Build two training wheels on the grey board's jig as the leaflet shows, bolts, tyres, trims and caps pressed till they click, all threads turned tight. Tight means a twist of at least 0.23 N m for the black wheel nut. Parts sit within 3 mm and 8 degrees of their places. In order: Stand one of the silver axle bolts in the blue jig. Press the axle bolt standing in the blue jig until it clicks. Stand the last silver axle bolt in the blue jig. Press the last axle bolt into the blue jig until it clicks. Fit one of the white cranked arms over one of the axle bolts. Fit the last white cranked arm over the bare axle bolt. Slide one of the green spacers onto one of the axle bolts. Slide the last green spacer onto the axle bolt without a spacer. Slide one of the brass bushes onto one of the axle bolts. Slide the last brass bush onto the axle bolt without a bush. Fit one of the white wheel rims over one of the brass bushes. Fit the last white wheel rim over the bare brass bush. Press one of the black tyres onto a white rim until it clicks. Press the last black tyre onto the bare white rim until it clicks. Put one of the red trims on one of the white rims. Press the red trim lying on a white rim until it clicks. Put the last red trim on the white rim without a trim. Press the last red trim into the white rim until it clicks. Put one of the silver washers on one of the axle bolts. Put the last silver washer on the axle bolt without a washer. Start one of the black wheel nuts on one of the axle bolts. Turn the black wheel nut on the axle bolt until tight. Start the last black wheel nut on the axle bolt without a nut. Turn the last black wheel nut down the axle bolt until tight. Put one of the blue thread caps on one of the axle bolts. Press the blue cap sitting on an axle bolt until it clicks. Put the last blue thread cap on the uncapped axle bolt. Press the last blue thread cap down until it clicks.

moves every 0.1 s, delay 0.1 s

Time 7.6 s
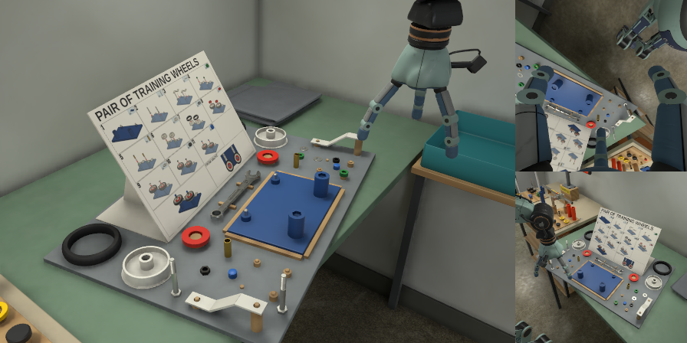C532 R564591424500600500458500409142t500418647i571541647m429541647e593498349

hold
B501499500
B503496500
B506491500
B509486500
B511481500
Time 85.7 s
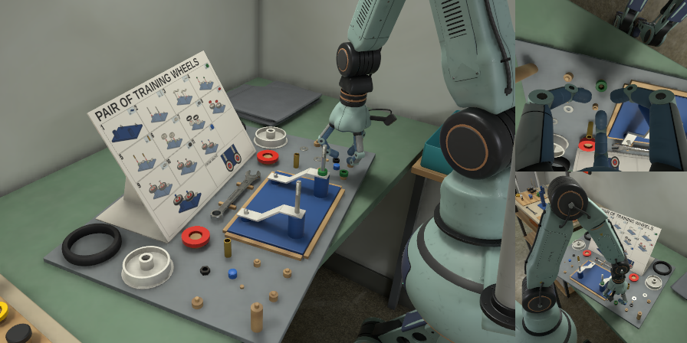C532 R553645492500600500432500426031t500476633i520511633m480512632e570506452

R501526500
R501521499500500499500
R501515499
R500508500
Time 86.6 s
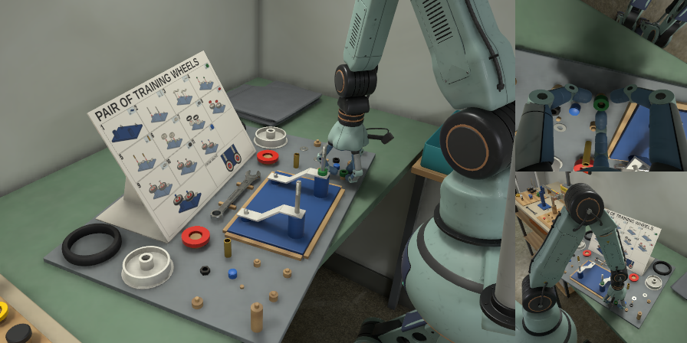C532 R554656492500600500432500426029t500478633i519511633m480512633e564513462

Rt500504499i495497499m505497499
Rt500504500i495497500m505497500
Rt500499499i499500499m501500499
Rt500501498i497498497m503498497
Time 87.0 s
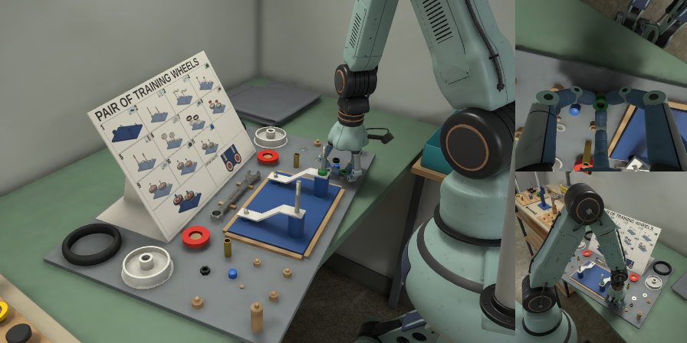C532 R554656492500600500432500426018t500483633i514508633m485509633e564513462

Rt500503497i494497495m506497495
Rt500505497i493496495m507496495
hold
Rt500504498
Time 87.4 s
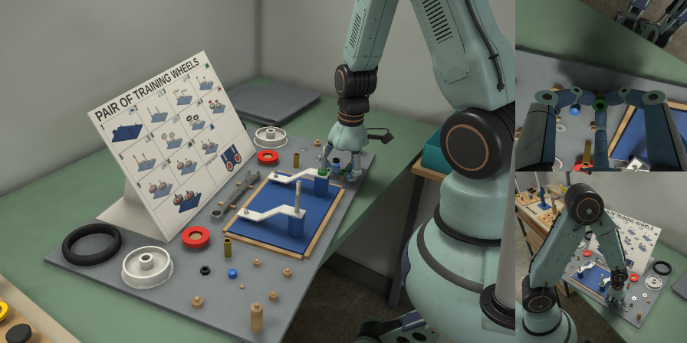C532 R554656492500600500432500426017t500483632i513507632m485508632e564513462

hold
hold
R500492500
R500482500
R500467499
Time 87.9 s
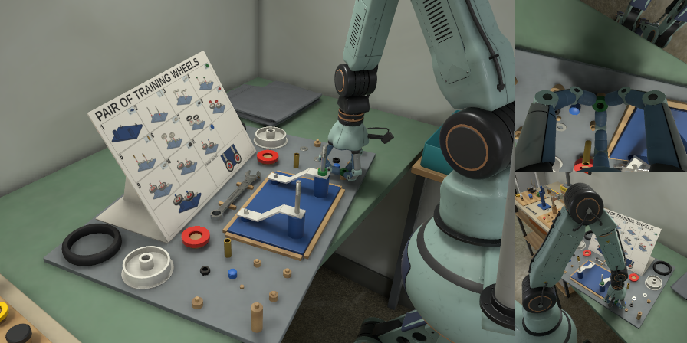C532 R554655492500600500432500426017t500483632i513507632m485508632e565512461

R499455499
R499448499
R498446496
R491451486
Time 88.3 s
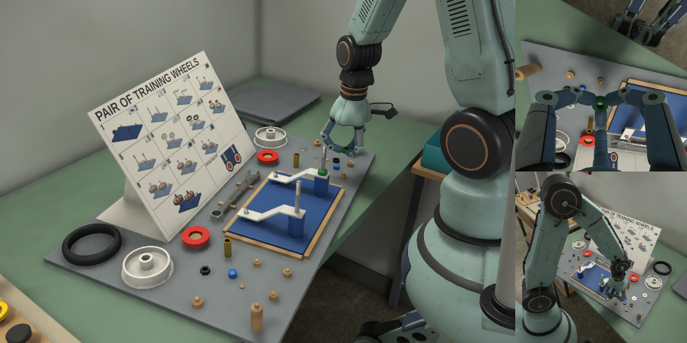C532 R554637492500600500432501426017t500483632i513507632m485508632e573503445

R484458475
R477472464499500500500
R473486456
R471493453
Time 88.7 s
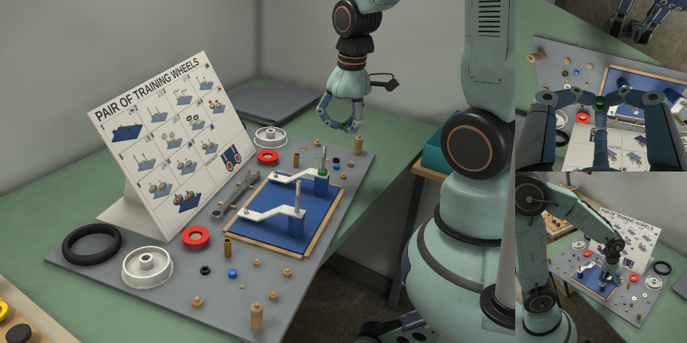C532 R548619482500600501432501427017t500483632i513507632m485508632e583498428

R470495452
R470496451
R470497451
R470497451
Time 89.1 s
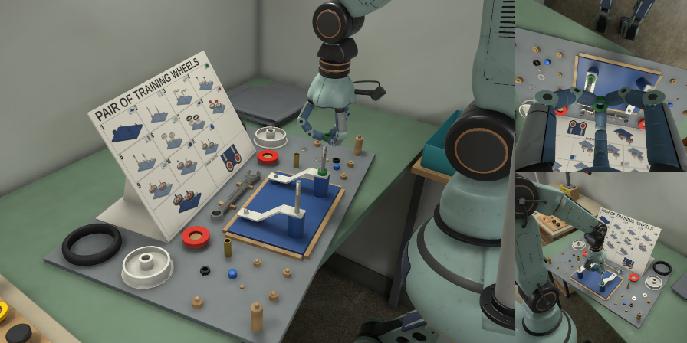C532 R535616461501600501432501427017t500483632i513507632m485508632e589497423

R470496451
R473497456
R477500463
R485505475
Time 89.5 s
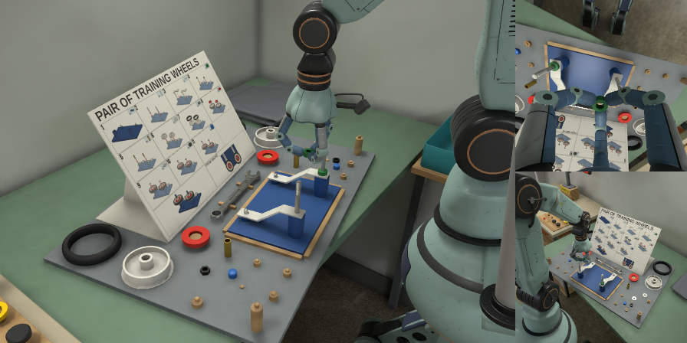C532 R524614442501600501432502426017t500483632i513507632m485508632e589497426

R492509488
R497507496
hold
R500501499499500501500
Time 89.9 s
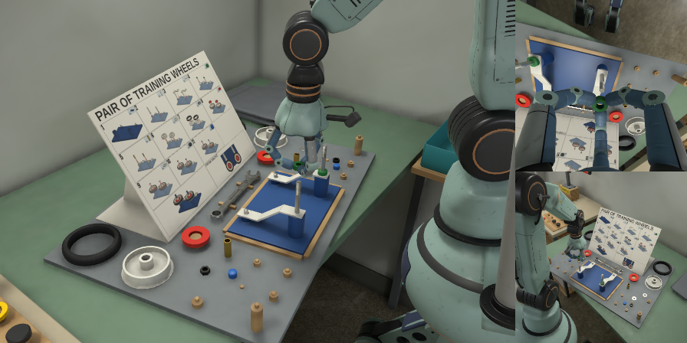C532 R520617435501600501432501427017t500483632i513507632m485508632e585498427

hold
R500500500
hold
hold
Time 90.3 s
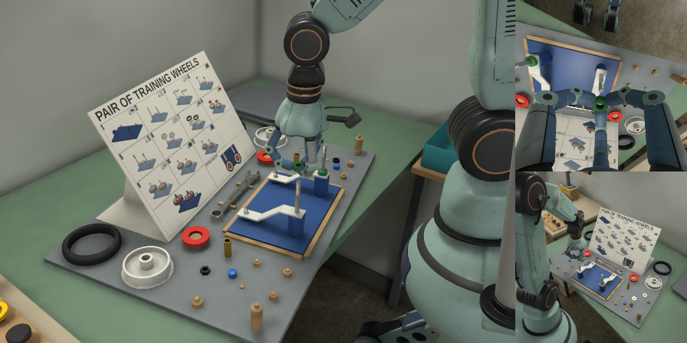C532 R520617435500600500432500426017t500483632i513507632m485508632e585498427

R501507499
R502513498
R501515498i495497497m506496496
R501514499
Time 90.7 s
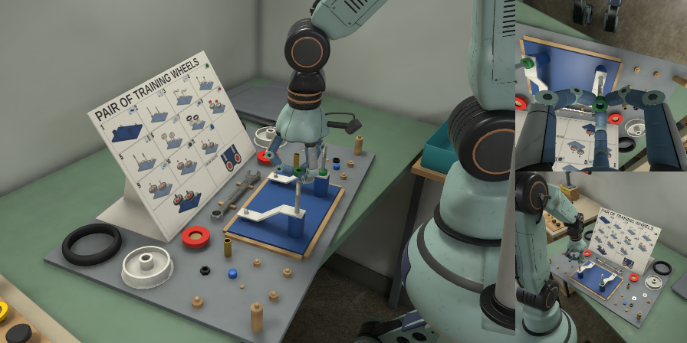C532 R520620434500600500432500427017t500483632i513507632m485508632e583498427

R501513500
R501514500
R500521500
R500529500
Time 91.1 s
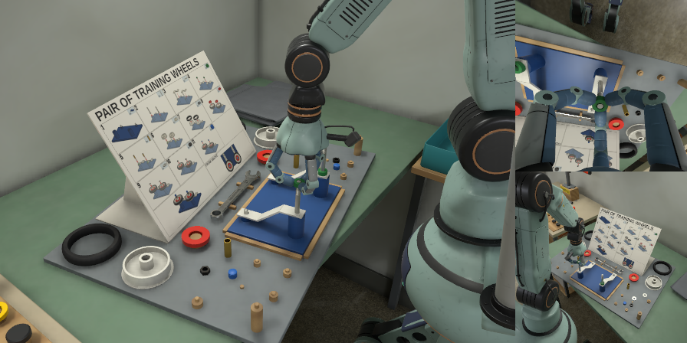C532 R520627434500600500432500426017t500483632i513507632m485508632e579499428

R500532500
R500529500
R500521500
R500512500t500503498i496497498m505497497
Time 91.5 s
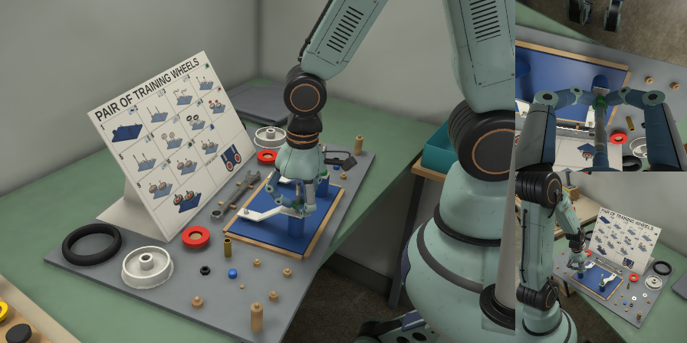C532 R520640434500600500432500426017t500483632i513507632m485508632e566502430

R501505500t500501499i499499499m502499499
Rt500499500i501501500m499501500
R500500500t500497500i503502500m497502500
Rt500496500i504502500m496502500
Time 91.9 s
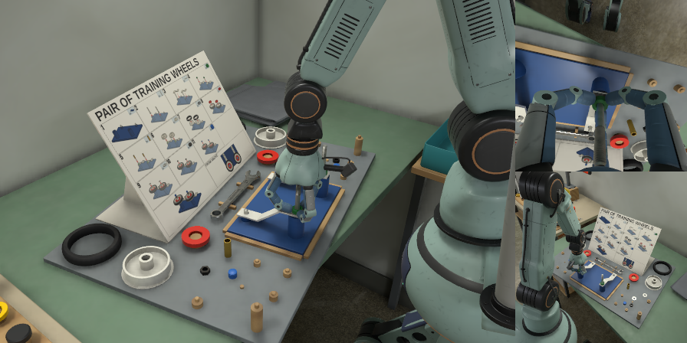C532 R520642434500600500432500426019t500482632i514508632m484509632e563503431

Rt500496500
Ri502501500
hold
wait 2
R500493500
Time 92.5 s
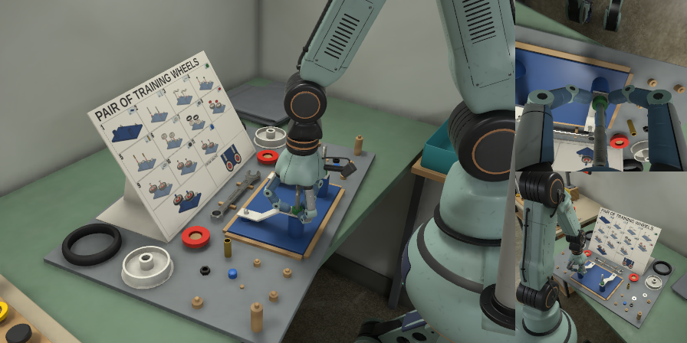C532 R520642434500600500432500426027t500478632i518510632m481510632e563504431

R500483500
R500469500i501501500
R500458500
R499452499i502501501m500501501
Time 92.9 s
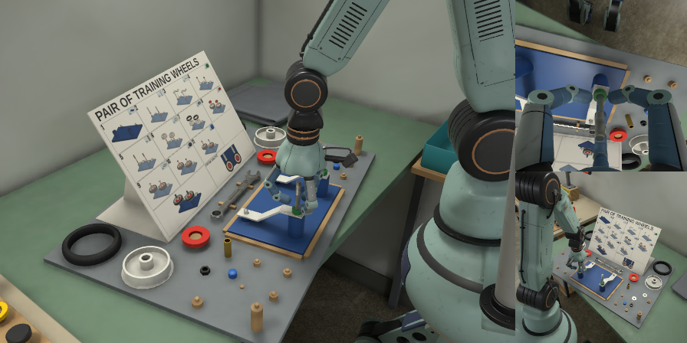C532 R520634434500600500432500427027t500478632i518510632m481510632e571501429

R497452498i500501501
R488463496t500502500i497499499m503499499
R479479494t500502501i498499500m502499500
R469501491t500502500i498498499m503499499
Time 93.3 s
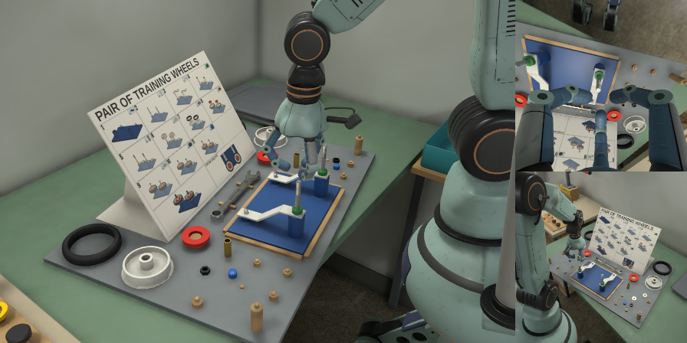C532 R518615433499600500432499427028t500478632i518511632m481511632e585498427

R463519488t500499500i500500501m500500501
R461529487t500501500
R461532487
R461533487t500501500
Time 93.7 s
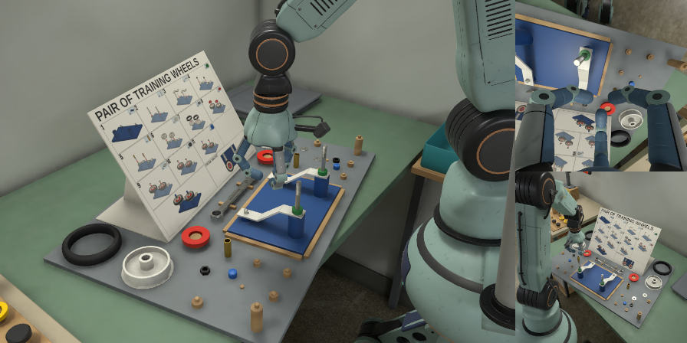C532 R504620428501600500432500427025t500479632i517510633m482510633e569501428

R463531487
R469528490
R477524492
R487518496
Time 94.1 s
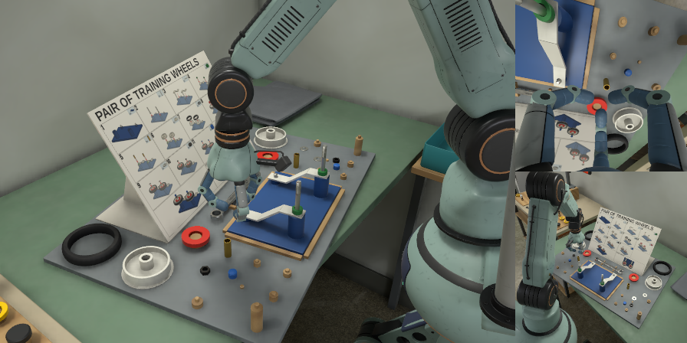C532 R488634423501600500432500426024t500480632i517510633m482510633e549510427

R495512498
R498506500
R500502500
hold
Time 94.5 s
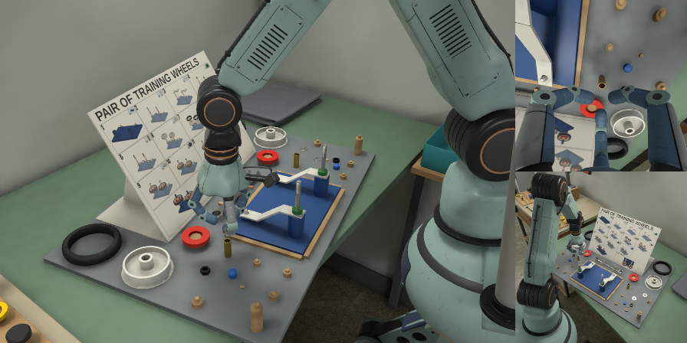C532 R484639422500600500432500427024t500480632i517510633m482510633e544513427

R500500500
hold
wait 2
R501506500
R502512499
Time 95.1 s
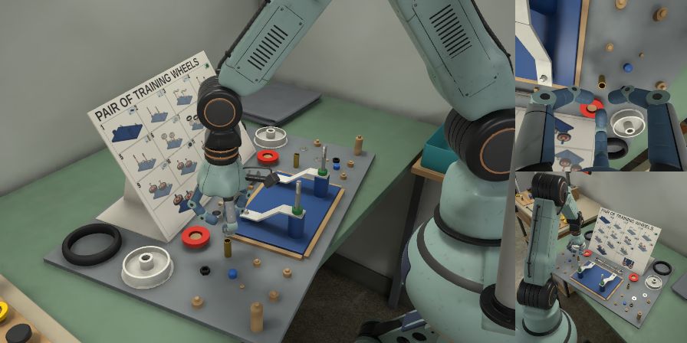C532 R484640422500600500432500426024t500480632i517510633m482510633e544513427

R502518499
R502521498
R502519499
R501516499
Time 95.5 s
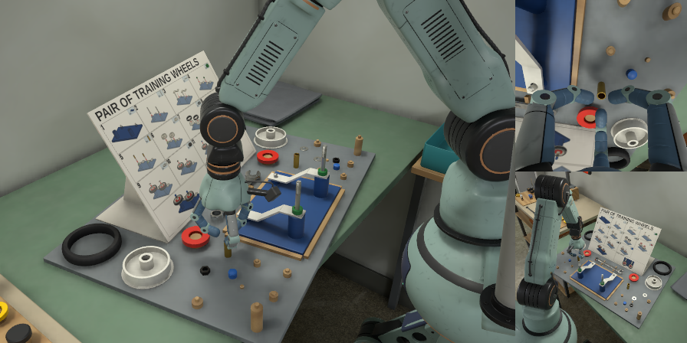C532 R485648421500600500432500426024t500480632i517510633m482510633e540516427

R501513500
R500510500
R500506500
R500502500
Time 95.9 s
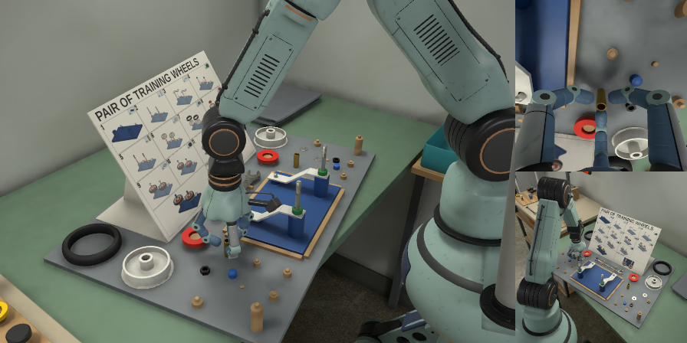C532 R485653421500600500432500426024t500480632i517510633m482510633e536519427

hold
Rt500505501i495497500m505497500
hold
Rt500505500i495497500m505497500
Rt500505499i495497499m505497499
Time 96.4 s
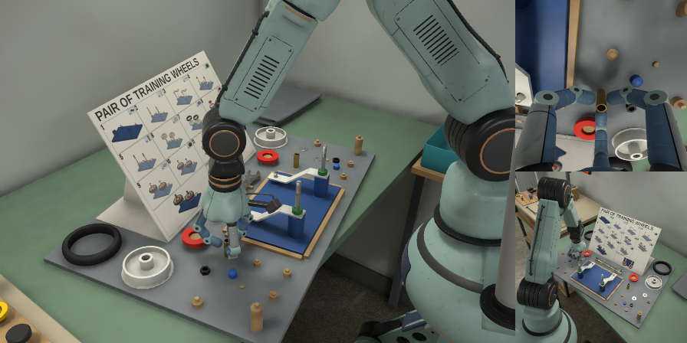C532 R485653421500600500432500426017t500484633i514508633m485508633e536520427

Rt500505500i495497500m505497500
Rt500500499i499499499m501499499
Rt500501498i496498497m504498497
Rt500503496i494496494m506496494
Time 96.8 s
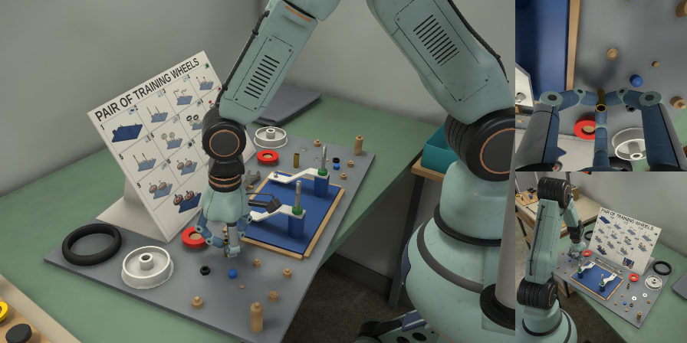C532 R485653421500600500432500426011t500487634i511507634m488507634e536519427

Rt500505496i493496494m507496494
Ri493496495m507497495
Rm506497496
Rt500504498
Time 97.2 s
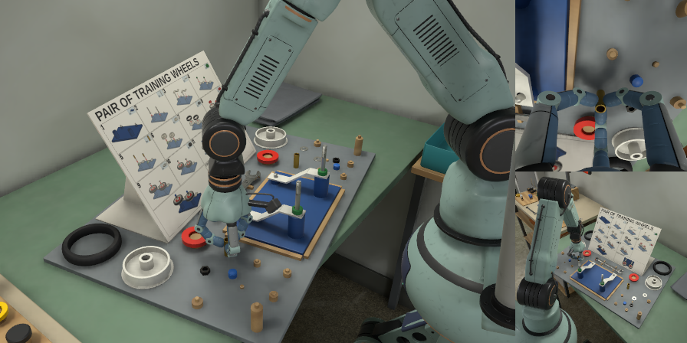C532 R485653421500600500432500426010t500487632i511506632m489506632e536520427

hold
R500499500
R500494500
R500489500
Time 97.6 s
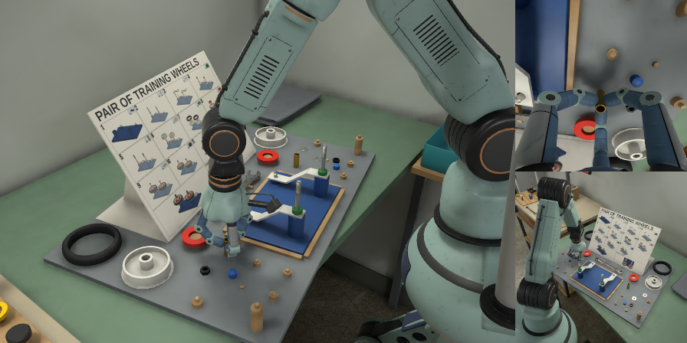C532 R485653421500600500432500426010t500487632i511506632m489506632e536519427

R502482501
R505475502
R515471506
R524470509
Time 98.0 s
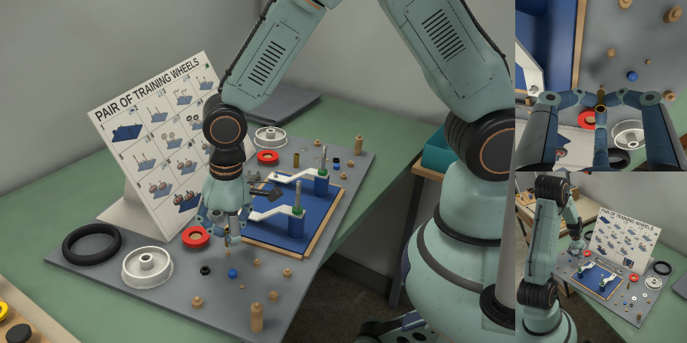C532 R486645422500600500432499426010t500487632i511506632m489506632e541515427

R530468512
R533466513
R534465513
R533465512
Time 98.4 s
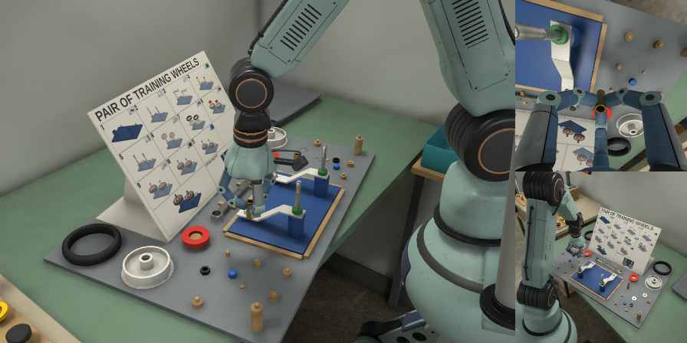C532 R498631427499600500432499426010t500487632i511506632m489506632e558505428

R533465512
R533466513
R529471511
R522478509
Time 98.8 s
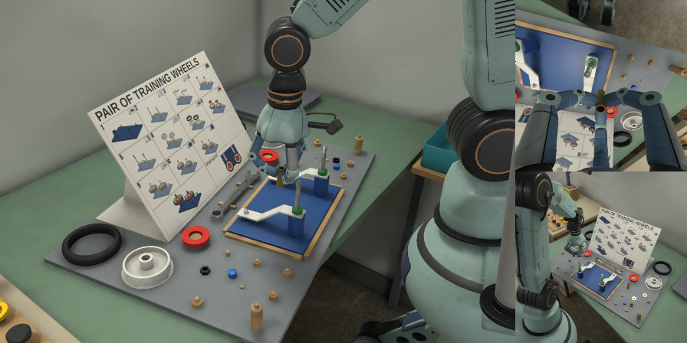C532 R513616432499600500432499426010t500487632i511506632m489506632e580498428

R513491506
R507502503
hold
R500502500501500499500
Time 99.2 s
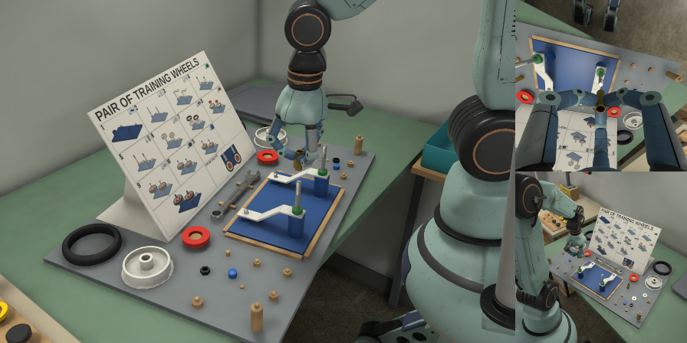C532 R520611435499600500432499427010t500487632i511506632m489506632e589497426

hold
R500500500
hold
hold
hold
